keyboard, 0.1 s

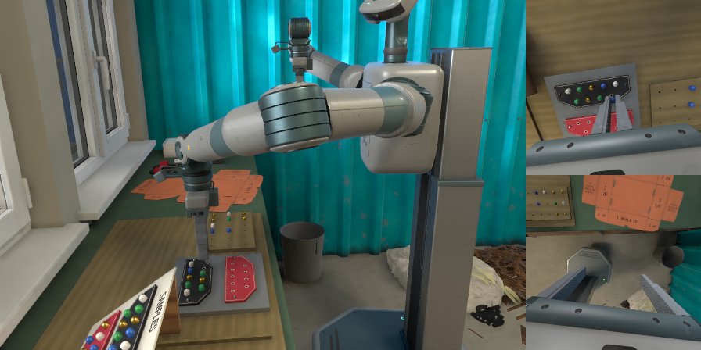R 127 201 1496, 0 100 0, 10 0 99, 128. L -155 468 900, 1 100 0, -7 0 100, 11. Base. Camera 537, -1 29 96, 100 3 0

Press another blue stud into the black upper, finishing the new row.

L> f1 x11
